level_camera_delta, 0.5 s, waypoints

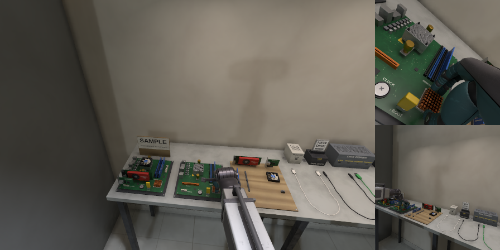R 147 750 626, -2 100 0, 12 0 99, 34, tips 15 21 122, 24 70 123, 7 70 123, -8 29 64, -18 31 56. Base. Camera 782, 0 52 85, 100 0 0

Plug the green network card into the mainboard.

R500496499500500500508t500498500i500505500m499505500r500502508l501499510 B500500500
